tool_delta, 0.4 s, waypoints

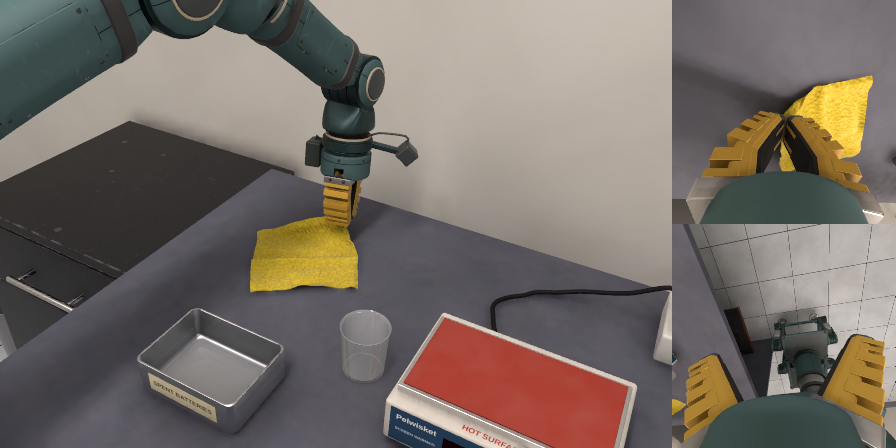R -14 275 -24, 0 100 0, -50 0 -87, 87. L 18 493 765, -5 99 -15, -29 -16 -94, 0. Camera 537, 1 56 83, 100 -2 0

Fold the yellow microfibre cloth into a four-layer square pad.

R500500500 L500478520491501496499
